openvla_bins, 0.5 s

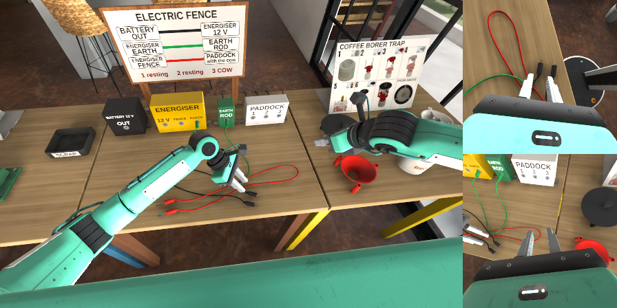R 281 -42 641, -26 2 96, 90 -37 25, 29. L 37 103 713, 56 62 55, -27 77 -58, 28. Base. Camera 691, 0 -60 -80

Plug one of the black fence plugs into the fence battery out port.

128 128 128 128 128 128 66 150 152 149 129 129 130 54 128 128 128
